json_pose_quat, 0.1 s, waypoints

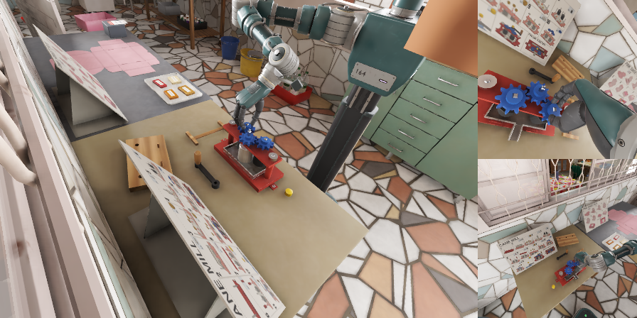R 462 -208 140, -1 0 -100, 94 -35 -1, 21, tips 15 27 124, 24 64 125, 6 64 125, -10 43 56, -22 42 51. Base. Camera 976 153 592, -57 -42 -71, -67 74 11
{"arm": {"position": [0.462, -0.208, 0.140], "rotation": [0.003, -0.823, -0.569, 0.002], "gripper": 0.021, "thumb": [0.015, 0.027, 0.124], "index": [0.024, 0.064, 0.125], "middle": [0.006, 0.064, 0.125], "ring": [-0.010, 0.043, 0.056], "little": [-0.022, 0.042, 0.051]}, "base": [0.000, 0.000, 0.000]}

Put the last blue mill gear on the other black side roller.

{"arm": {"rotation": [-0.004, -0.825, -0.565, 0.003], "gripper": 0.027, "thumb": [0.015, 0.025, 0.125], "index": [0.024, 0.068, 0.125], "middle": [0.006, 0.067, 0.125], "ring": [-0.010, 0.043, 0.055]}, "base": [0.001, -0.001, 0.000]}
